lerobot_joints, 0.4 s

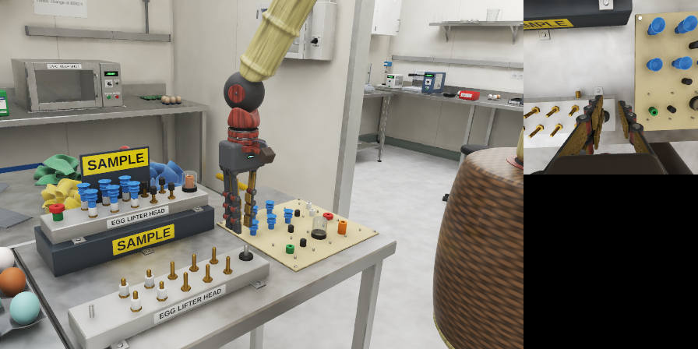R joints -34 31 38 83 1 29 29, 509 323 950, -1 0 -100, 7 -100 0, 27. Torso joints 411. Base. Camera -159 793 1319, 75 -59 -31, -60 -80 5
{"j1.pos": -33.8, "j2.pos": 31.4, "j3.pos": 37.7, "j4.pos": 82.5, "j5.pos": 0.7, "j6.pos": 28.7, "j7.pos": 29.4, "grip.pos": 21, "t1.pos": 410.7, "forward.pos": 0.0, "left.pos": 0.0, "turn_left.pos": 0.0}

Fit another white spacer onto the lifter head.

{"j1.pos": -23.8, "j2.pos": 30.3, "j3.pos": 38.6, "j4.pos": 84.2, "j5.pos": -0.4, "j6.pos": 27.3, "j7.pos": 20.4, "grip.pos": 21, "t1.pos": 410.7, "forward.pos": 0.0, "left.pos": 0.1, "turn_left.pos": 0.0}
